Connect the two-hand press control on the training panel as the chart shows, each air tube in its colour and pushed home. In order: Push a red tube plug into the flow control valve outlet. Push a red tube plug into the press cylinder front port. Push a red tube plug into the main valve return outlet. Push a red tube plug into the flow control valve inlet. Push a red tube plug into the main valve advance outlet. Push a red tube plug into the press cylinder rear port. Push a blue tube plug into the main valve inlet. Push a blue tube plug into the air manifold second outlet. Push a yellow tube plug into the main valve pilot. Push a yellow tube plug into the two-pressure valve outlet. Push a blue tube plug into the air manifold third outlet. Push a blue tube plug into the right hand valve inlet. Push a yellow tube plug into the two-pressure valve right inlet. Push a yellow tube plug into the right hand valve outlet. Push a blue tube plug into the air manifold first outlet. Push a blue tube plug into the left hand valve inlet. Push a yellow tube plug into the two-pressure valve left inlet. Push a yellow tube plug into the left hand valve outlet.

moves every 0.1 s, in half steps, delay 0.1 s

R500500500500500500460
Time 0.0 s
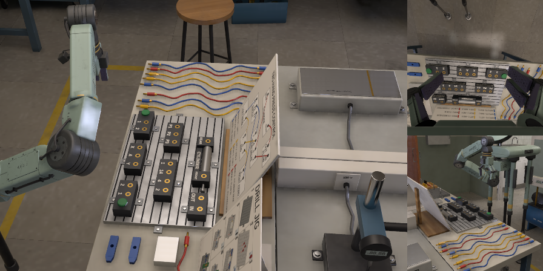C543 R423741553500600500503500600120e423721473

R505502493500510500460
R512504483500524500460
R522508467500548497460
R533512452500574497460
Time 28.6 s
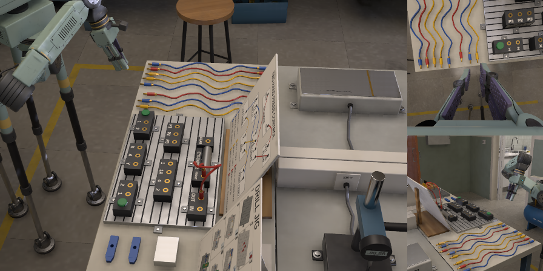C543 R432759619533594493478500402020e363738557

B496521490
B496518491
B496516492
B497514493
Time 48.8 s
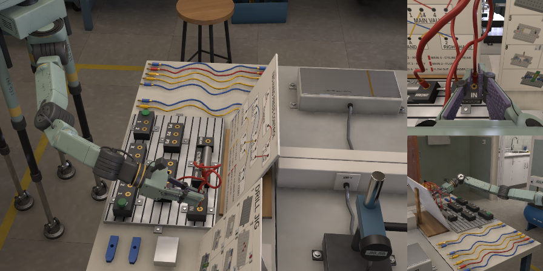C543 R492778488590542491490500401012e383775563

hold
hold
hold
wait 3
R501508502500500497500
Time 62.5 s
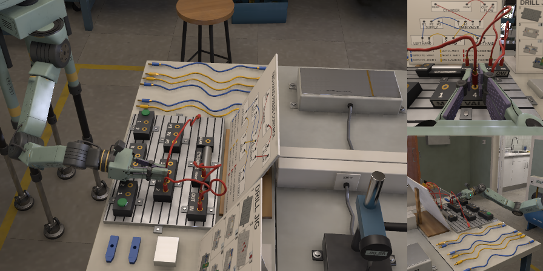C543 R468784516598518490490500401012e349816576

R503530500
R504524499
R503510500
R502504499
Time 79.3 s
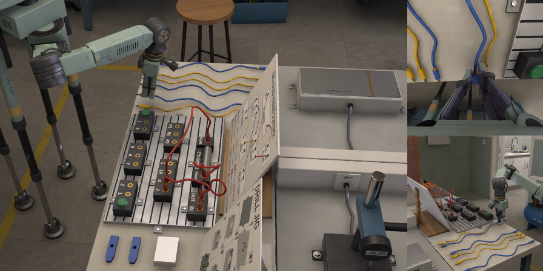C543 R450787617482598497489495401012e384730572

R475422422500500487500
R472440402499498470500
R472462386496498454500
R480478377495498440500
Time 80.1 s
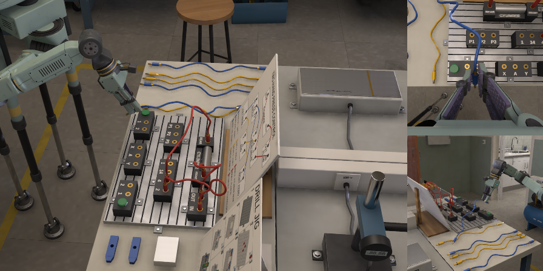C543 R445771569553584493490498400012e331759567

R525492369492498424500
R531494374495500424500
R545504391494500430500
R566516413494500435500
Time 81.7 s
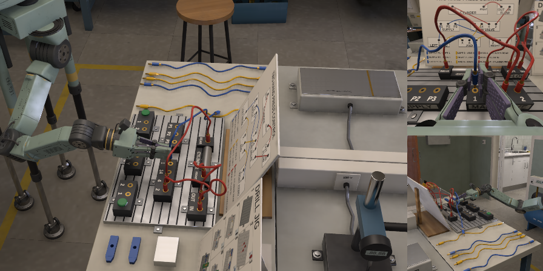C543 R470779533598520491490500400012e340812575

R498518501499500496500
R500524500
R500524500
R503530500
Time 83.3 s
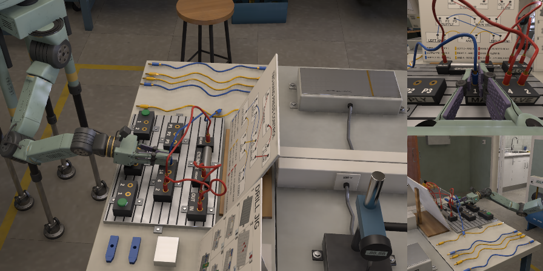C543 R470786534598517490490499401018e340818579

hold
R497498500
R490494500
R480486501
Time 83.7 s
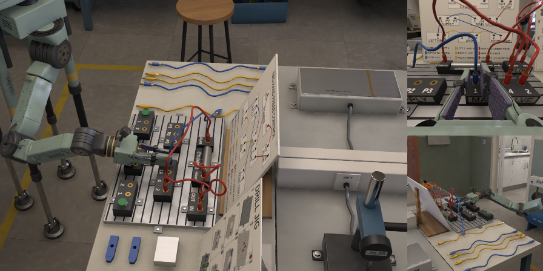C543 R469785534598518490490499400020e340817579

R463472505500500503500
R446460510501500507500
R441454520501502517500
R453456534504506530500
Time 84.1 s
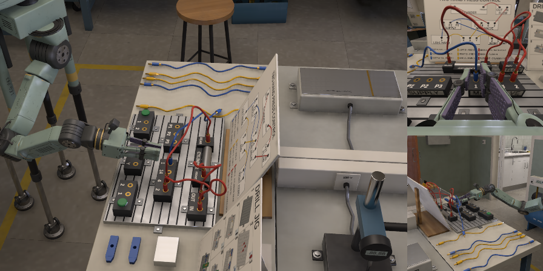C543 R459778536597524489489499401020e332812579

R481466552510516546500e478382454
R512480565514528555500
R539492574517540556500
R552498576519550554500
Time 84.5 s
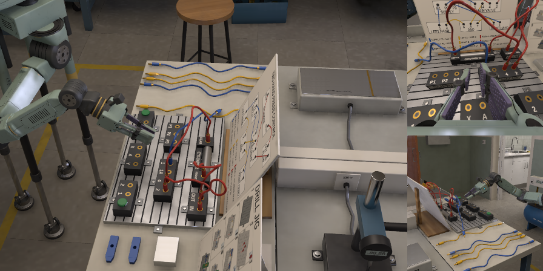C543 R460773549577559476470501405020e334782567

R556500575523552551500
R558498577528554547500
R559500581534554545500
R557500583537552542500e662408525
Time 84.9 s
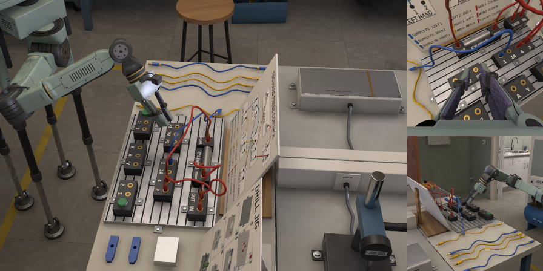C543 R472773566539586467434501425020e366751563

R558498587542552538500e651418542
R560498586542554533500e641446550
R562498579541554526500
R570502577541554518500
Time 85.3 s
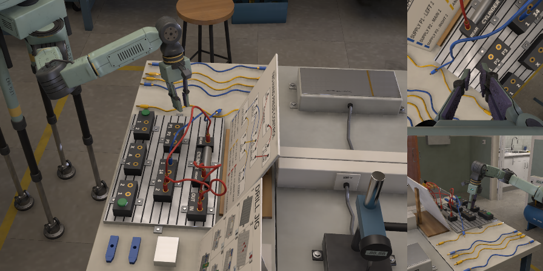C543 R485772584506599488410500457020e397740573

R584508574530558509500
R591514570517560505500
R593522563507554502500
R585526550502542499500
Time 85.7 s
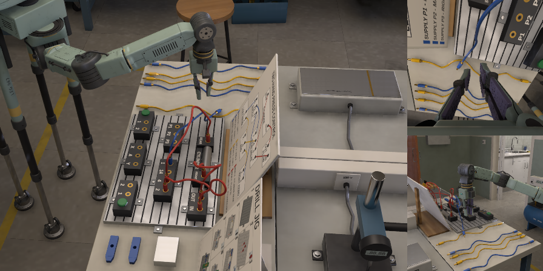C543 R503775599498600504400498498020e419741586

R563524533499526496500
R541518521499514496500
R518508506
R506502501
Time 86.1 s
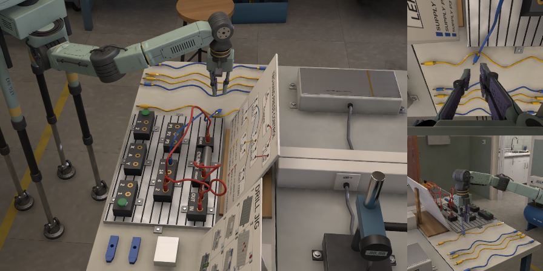C543 R513778605500600504401499512020e427742592

R500500497499500498500
hold
hold
R496508495500510500508
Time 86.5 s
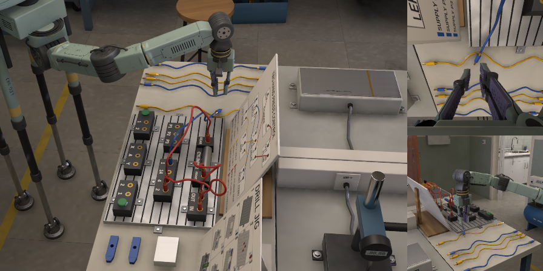C543 R513778605500600503401500512020e426742592

R491518489502524499500
R488532482503538500500
R484544477503548500500
R485552481502540499500
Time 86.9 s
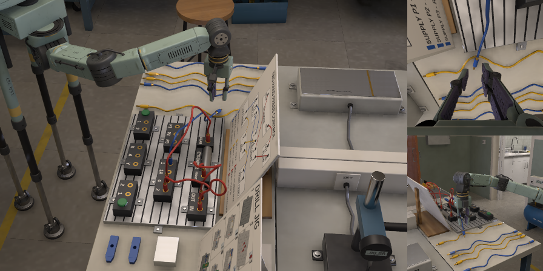C543 R510785601502600504407500538028e422745587

R490554488502526499500
R496548493501514502500
R500538497
R500524500500500500500
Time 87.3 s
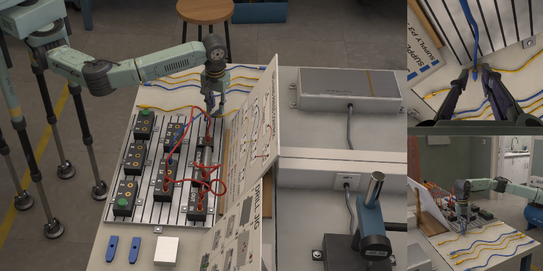C543 R509795599502600505413500549028e420749583

R498514501
R500504500
hold
hold
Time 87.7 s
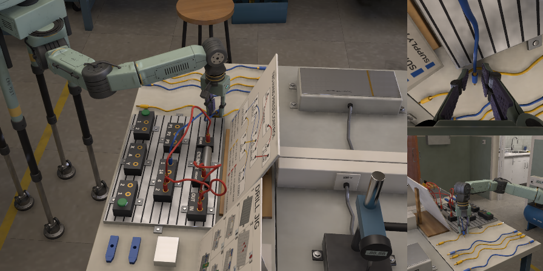C543 R509797599502600505413500549028e419750583

hold
hold
R500500500500500500472
hold
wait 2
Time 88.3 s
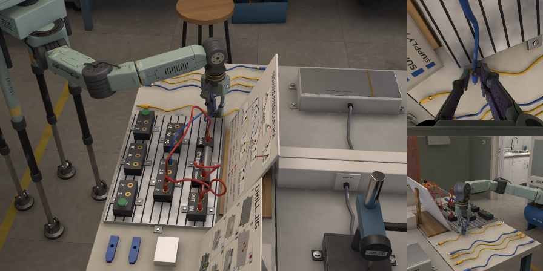C543 R509797599502600505413500549014e420750583

hold
hold
hold
hold
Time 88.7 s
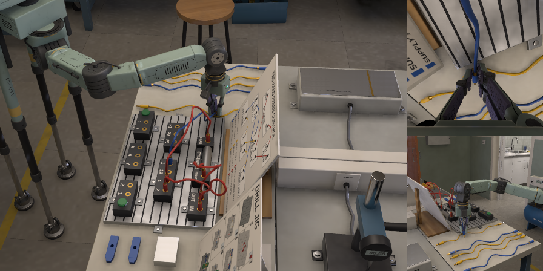C543 R509797599502600505413500549012e420750583

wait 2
R500490500
R499476498500498500500
R492456496500490500500
R482442494500476500500
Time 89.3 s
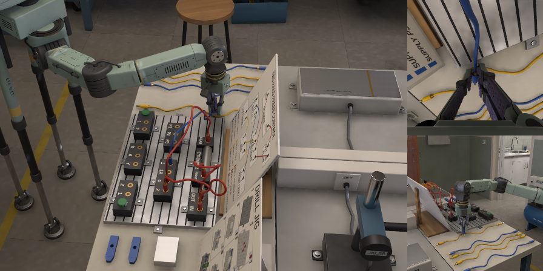C543 R509793599502600505412500547012e419748583

R470434488500458500500e485480494
R456434481497442500500
R444444476493432501500
R437454474487428500500
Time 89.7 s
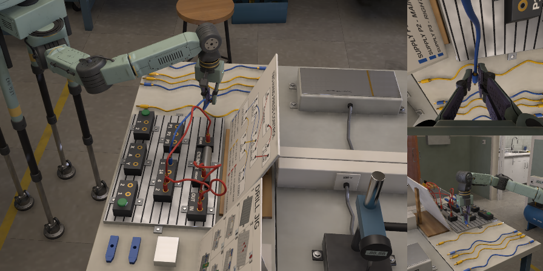C543 R501780596501600503401501514012e413742580

R435468471477432498500
R432482468469434494500
R429490467466434489500
R427494467466436484500
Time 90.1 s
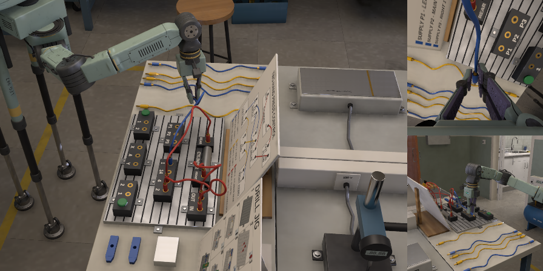C543 R487774590507599486407502462012e396738573

R429494467467438478500e376518456
R431494469470438476500
R432496468474438472500
R431496466478436469500
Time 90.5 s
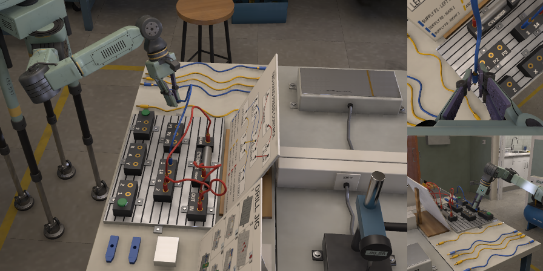C543 R471772583535589472436501424012e366745564

R438492463482434466500
R449490459485436463500
R465490454490440459500
R486492452493448457500
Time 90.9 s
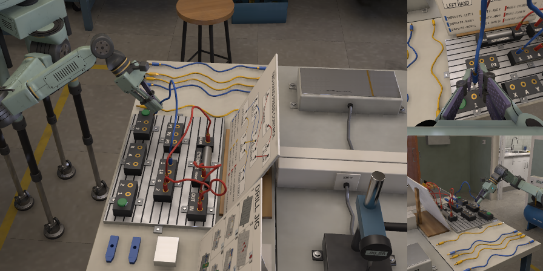C543 R459770574567572486478501402012e338773565

R520504455495462453500
R552518465497478456500
R569532480499490467500
R567538494499498483500
